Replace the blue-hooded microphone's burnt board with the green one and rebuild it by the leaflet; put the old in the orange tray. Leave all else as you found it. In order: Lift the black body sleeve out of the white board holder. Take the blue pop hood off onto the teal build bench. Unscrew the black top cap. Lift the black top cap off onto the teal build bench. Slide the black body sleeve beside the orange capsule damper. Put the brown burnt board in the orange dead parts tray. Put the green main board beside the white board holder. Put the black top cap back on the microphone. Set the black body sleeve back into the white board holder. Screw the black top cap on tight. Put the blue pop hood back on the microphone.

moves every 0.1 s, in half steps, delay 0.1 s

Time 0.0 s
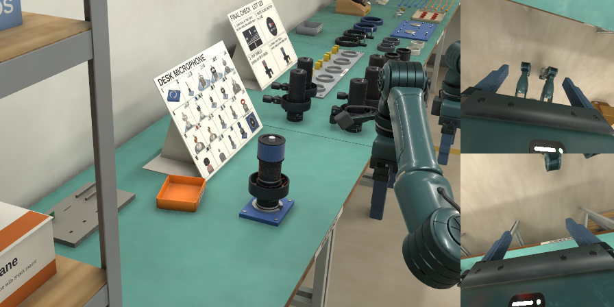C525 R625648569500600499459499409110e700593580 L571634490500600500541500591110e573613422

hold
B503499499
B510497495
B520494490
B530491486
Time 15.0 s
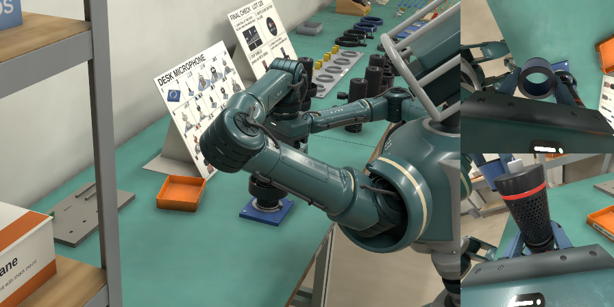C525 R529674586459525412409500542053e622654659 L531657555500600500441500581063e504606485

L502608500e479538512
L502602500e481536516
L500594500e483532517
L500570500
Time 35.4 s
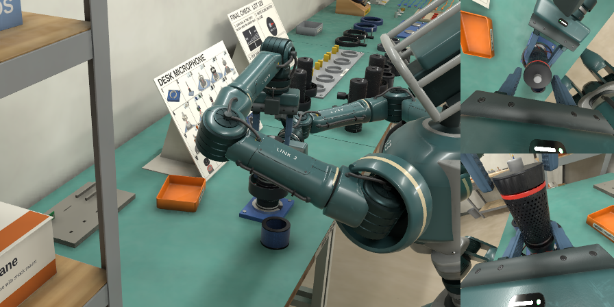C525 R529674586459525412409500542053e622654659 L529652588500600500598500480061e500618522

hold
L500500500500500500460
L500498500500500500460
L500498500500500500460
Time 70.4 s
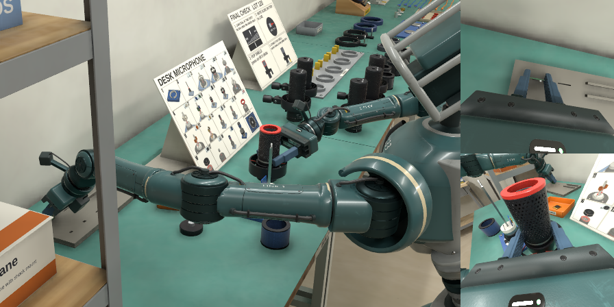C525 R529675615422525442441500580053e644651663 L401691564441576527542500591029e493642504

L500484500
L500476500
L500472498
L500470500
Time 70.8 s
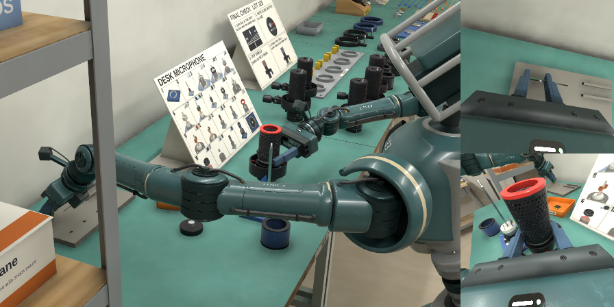C525 R529675615422525442441500580053e644651663 L401686564441576527542500591029e493640504

L500470500
L502482500
hold
L500500500
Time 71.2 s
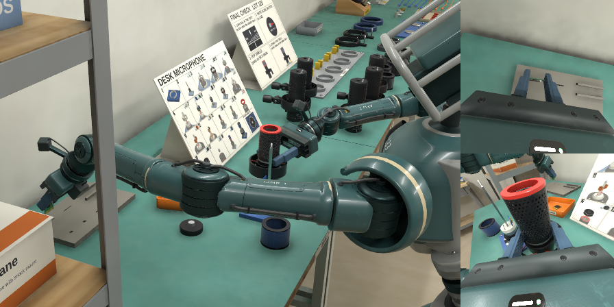C525 R529675615422525442441500580053e644651663 L401682564442576527542500591029e493639503

hold
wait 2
L514492503500498498500
L533482507498496496500
L559468511498492494500e504462470
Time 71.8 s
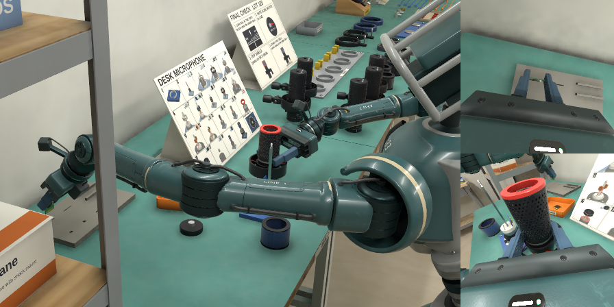C525 R529675615422525442441500580053e644651663 L403681565442577527541500591029e493637501

L581462513497490490500
L599466512495492486500
L607472509495494484500
L611476509495494484500
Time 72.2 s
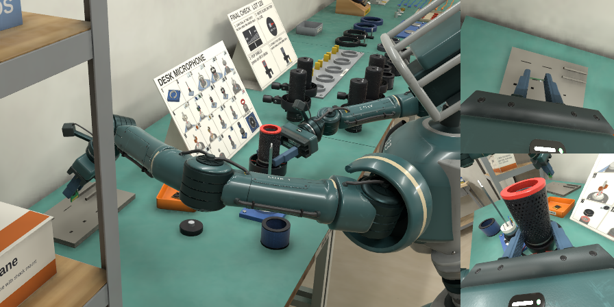C525 R529675615422525442441500580053e644651663 L418675567445581522537500593029e494630495

L613478509495494482500
L611478507495494482500
L613478507495494482500
L613480507495496484500
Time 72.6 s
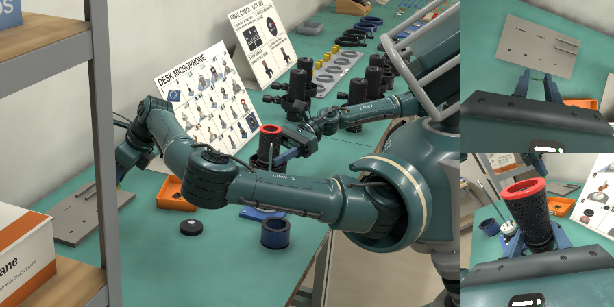C525 R529675615422525442441500580053e644651663 L442670569454587517532499595029e496626490

L613482507495498486500
L613486505495502488500e506480498
L615490505497504490500e506480498
L615496503498508494500e506484496
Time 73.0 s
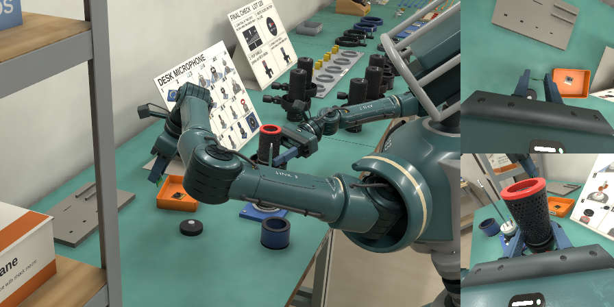C525 R529675615422525442441500580053e644651663 L466666570461591513531499595029e497622489

L614500501500512496500
L612504499500514498500
L612506497500516500500
L612508499502518502500
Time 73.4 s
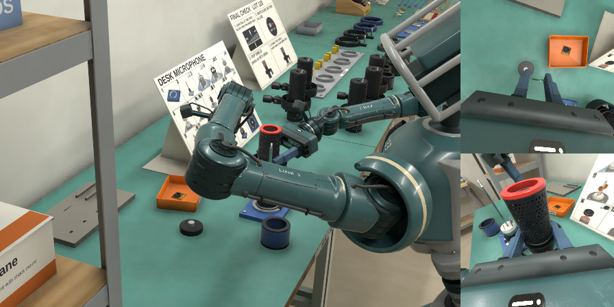C525 R529675615422525442441500580053e644651663 L490666570464592515538499593029e498619488

L612508499502520502500e505478518
L612510499502520502500e506474530
L609510503502516504500
L596510516503508508500
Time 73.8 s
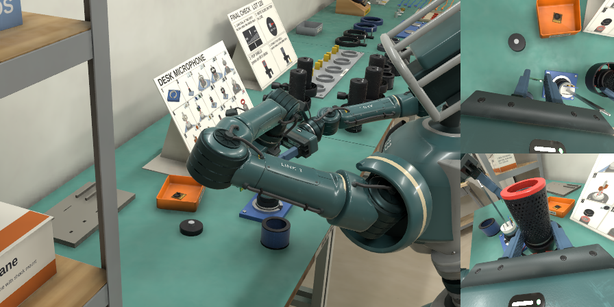C525 R529675615422525442441500580053e644651663 L514668570464591521550499587029e499615491

L579510534505500512500
L559512553509492517500
L539512563512486519500
L519514559509484517500
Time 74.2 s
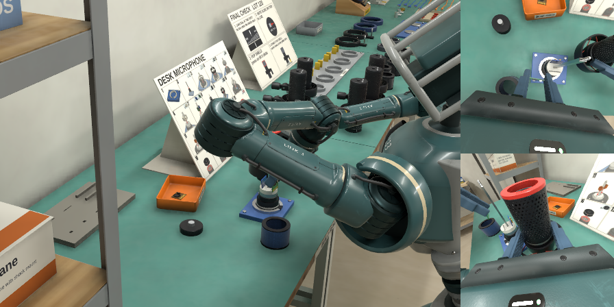C525 R529675615422525442441500580053e644651663 L531670576456586525551501586029e502608511

L504514546507488511500
L490514529504494506500
L483512517
L487508509
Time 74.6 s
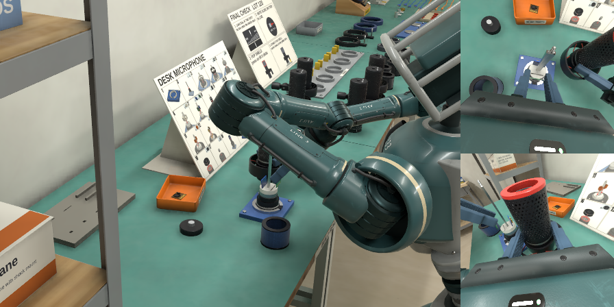C525 R529675615422525442441500580053e644651663 L532674586446580525542500591029e506608527

hold
hold
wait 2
L500502500
L500506500
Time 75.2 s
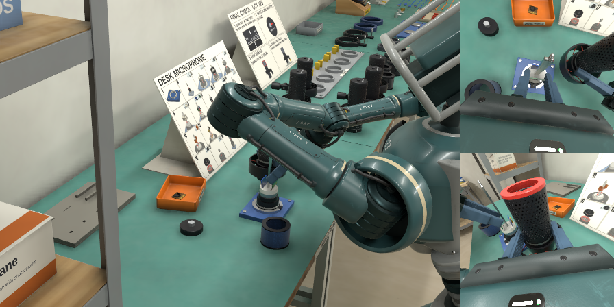C525 R529675615422525442441500580053e644651663 L531674587446580525543500590029e506608526

L498508500
L498506502
L498504502
L498504500e504494502
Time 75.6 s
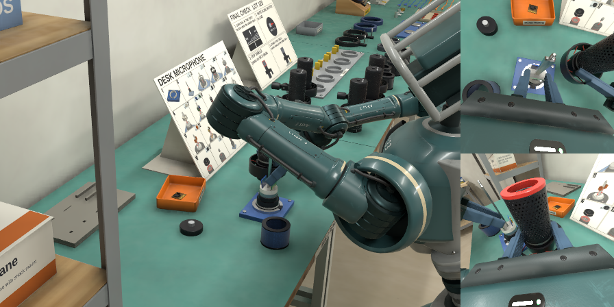C525 R529675615422525442441500580053e644651663 L530676588446580525543500590029e506609527

L496504500e504494500
hold
L500504500
L502504500
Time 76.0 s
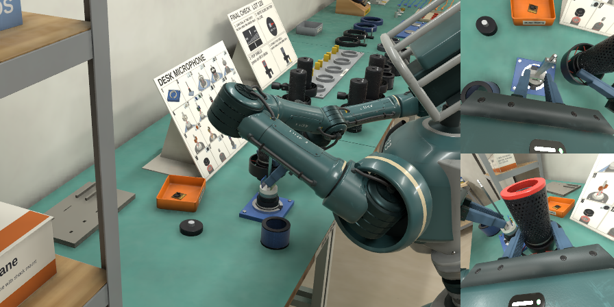C525 R529675615422525442441500580053e644651663 L530676588446580525543500590029e506608527

hold
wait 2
L500502500
L500506500
hold
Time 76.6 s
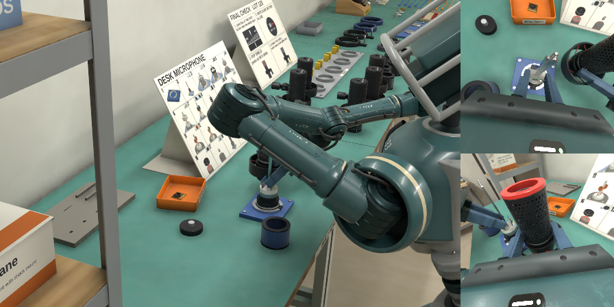C525 R529675615422525442441500580053e644651663 L530677588446580525543500590029e506609527

L500502500502500500515
hold
hold
hold
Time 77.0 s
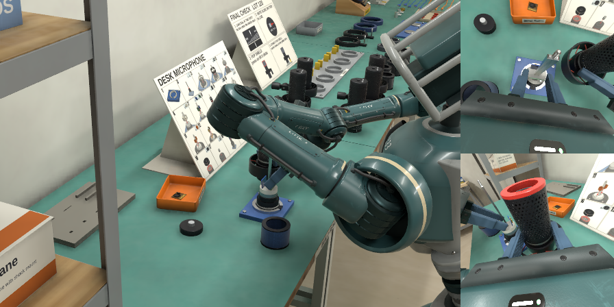C525 R529675615422525442441500580053e644651663 L530678588446580526543499590039e506609527

L502498498
L510488495
L519478488498500500522
L524474478496502496500
